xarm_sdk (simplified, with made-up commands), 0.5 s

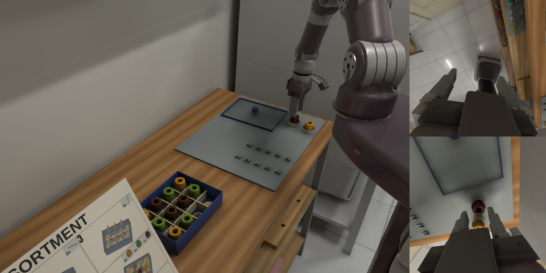R -88 -582 78, 0 -1 -100, -88 -48 0, 46. L 425 230 268, 0 0 -100, 0 -100 0, 94. Base. Camera 682 311 727, -34 -76 -56, -91 40 0
right.set_servo_cartesian([-88.1, -581.9, 78.2, 179.9, -0.4, -61.4])
right.set_gripper_position(416)
left.set_servo_cartesian([424.7, 230.3, 267.6, -179.9, 0.1, 0.0])
left.set_gripper_position(850)
base.move(0.0, 0.0, 0.0)

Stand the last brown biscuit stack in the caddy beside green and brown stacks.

right.set_servo_cartesian([-89.4, -584.0, 61.5, 179.9, -0.4, -61.4])
left.set_servo_cartesian([424.7, 230.6, 267.6, -179.9, 0.0, 0.0])
base.move(0.2, 0.1, 0.0)
